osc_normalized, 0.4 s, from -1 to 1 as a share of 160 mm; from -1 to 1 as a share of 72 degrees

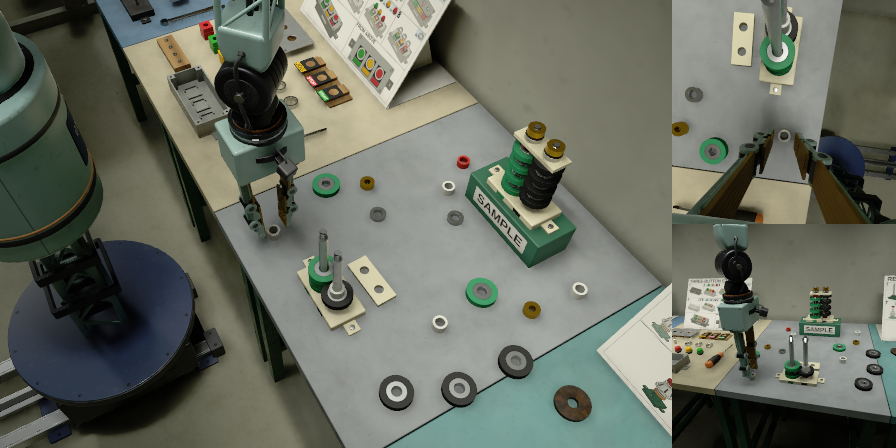R 395 -355 51, 0 0 -100, -100 0 0, 40. Camera 159 -1014 970, 29 52 -81, 87 -49 0

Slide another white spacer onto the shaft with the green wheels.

[-0.004, -0.019, -0.079, 0.000, 0.000, 0.000, 0.54]
